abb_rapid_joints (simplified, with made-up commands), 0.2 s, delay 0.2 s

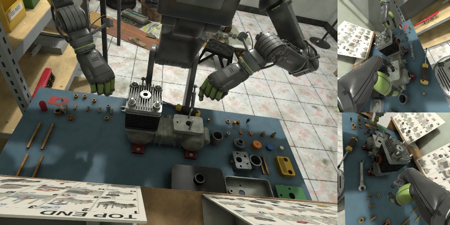R joints 53 82 -74 121 83 -38 -11, 380 -276 148, -1 2 -100, 69 72 1, 7, tips 16 29 123, 16 59 123, 7 43 74, -10 40 65, -21 39 59. L joints 40 40 -46 124 67 -77 -8, 371 72 182, -1 0 -100, -31 95 0, 39, tips 15 -10 124, 15 -84 125, 7 -43 74, -10 -40 66, -21 -39 60. Torso joints 458. Base. Camera 891 -154 662, -66 13 -74, -1 98 18
T_ROB_R: MoveAbsJ [52.8,82.5,-73.7,121.2,82.9,-38.1,-10.5], v10, fine, tool0;
T_ROB_R: g_MoveTo 7.2;
T_ROB_R: Set_thumb [15.6,28.7,123.3];
T_ROB_R: Set_index [16.2,58.6,123.5];
T_ROB_R: Set_middle [6.6,43.2,73.5];
T_ROB_R: Set_ring [-9.6,40.4,65.2];
T_ROB_R: Set_little [-21.1,39.2,59.1];
T_ROB_L: MoveAbsJ [39.6,39.9,-46.3,123.6,66.6,-76.8,-8.4], v10, fine, tool0;
T_ROB_L: g_MoveTo 39.2;
T_ROB_L: Set_thumb [14.8,-9.6,124.1];
T_ROB_L: Set_index [15.1,-84.3,125.2];
T_ROB_L: Set_middle [6.6,-43.4,74.4];
T_ROB_L: Set_ring [-9.8,-40.2,66.0];
T_ROB_L: Set_little [-21.3,-39.3,59.7];
Set_torso [458.3];
Set_base [0.0,0.0,0.0];

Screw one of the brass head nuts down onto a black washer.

T_ROB_R: MoveAbsJ [49.1,75.5,-83.6,111.6,78.6,-27.1,-17.4], v300, fine, tool0;
T_ROB_R: g_MoveTo 12.2;
T_ROB_R: Set_thumb [14.6,27.4,124.3];
T_ROB_R: Set_index [15.2,66.3,125.4];
T_ROB_R: Set_middle [6.6,43.4,74.5];
T_ROB_R: Set_ring [-9.6,40.4,66.4];
T_ROB_R: Set_little [-20.9,39.2,59.1];
T_ROB_L: MoveAbsJ [39.6,39.9,-46.2,123.7,66.7,-76.9,-8.3], v10, fine, tool0;
T_ROB_L: Set_thumb [14.8,-8.8,124.8];
T_ROB_L: Set_index [15.2,-84.5,125.2];
T_ROB_L: Set_middle [6.6,-43.3,73.6];
T_ROB_L: Set_ring [-9.9,-40.1,65.2];
T_ROB_L: Set_little [-21.1,-39.3,59.8];
Set_base [0.0,-0.1,0.0];
